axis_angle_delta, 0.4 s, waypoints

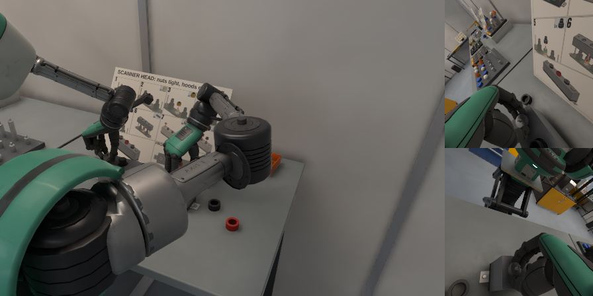R 508 -118 93, 1 -1 -100, -87 49 -2, 16, tips 14 29 124, 24 61 126, 6 59 125, -10 40 63, -21 40 57. L 508 124 92, -1 -1 -100, -19 -98 1, 17, tips 15 -30 124, 23 -62 125, 6 -62 124, -10 -40 61, -21 -40 55. Base. Camera -133 -456 598, 82 30 -50, 37 -93 5

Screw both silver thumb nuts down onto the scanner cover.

right position: 0.1 -0.4 -0.2; rotation: 0.01 -0.01 -1.00 56.9; gripper: 0.1; thumb: 0.3 2.1 -0.7; index: -0.2 -1.1 -0.4; middle: 0.0 -1.2 -0.6; ring: 0.0 0.0 -0.4; little: 0.0 0.1 -0.3
left position: 0.0 0.1 0.0; rotation: -0.01 -0.01 -1.00 56.0; gripper: 0.2; thumb: 0.1 -2.0 -0.7; index: -0.1 1.0 -0.3; middle: 0.0 0.8 -0.3; ring: 0.0 -0.1 -0.4; little: 0.0 -0.1 -0.3
base: 0.0 0.0 0.0
